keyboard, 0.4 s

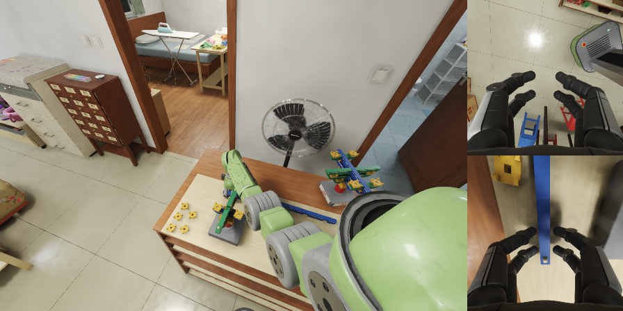R -6 826 553, 0 100 -1, -31 0 -95, 26, tips 18 -21 147, 18 21 147, -18 21 147, -18 -20 147. L -575 635 -26, 0 100 0, 99 0 -14, 31, tips 18 24 146, 18 -23 146, -18 -24 147, -18 24 146. Base. Head -25 45. Camera 1681, 0 70 71, 100 0 0

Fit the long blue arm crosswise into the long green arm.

R> x11 thumb 0 6 0 index 0 -6 0 middle 0 -6 0 ring 0 7 0
